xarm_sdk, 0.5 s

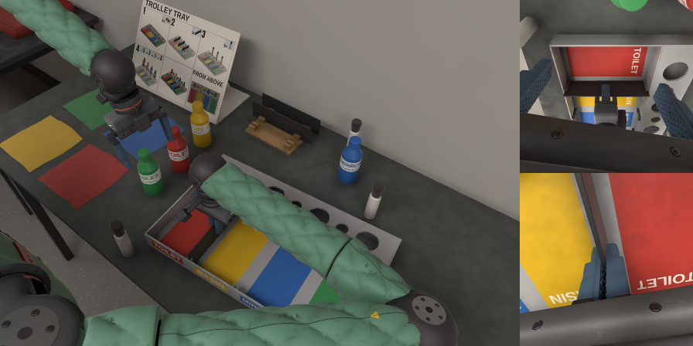R 522 -122 44, 0 -1 -100, -10 100 -1, 3. L 506 64 222, 2 -21 -98, 99 -13 5, 110. Base. Camera 121 -577 922, 52 41 -75, 62 -79 0
right.set_servo_cartesian([522.2, -122.2, 43.9, -179.7, 0.0, -174.5])
right.set_gripper_position(24)
left.set_servo_cartesian([505.7, 63.7, 222.4, 177.2, 11.8, 81.9])
left.set_gripper_position(850)
base.move(0.0, 0.0, 0.0)

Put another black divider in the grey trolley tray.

right.set_servo_cartesian([522.3, -123.0, 40.7, -179.7, 0.0, -174.5])
right.set_gripper_position(233)
left.set_servo_cartesian([505.9, 63.7, 222.1, 177.3, 11.7, 81.9])
base.move(0.0, 0.1, 0.0)
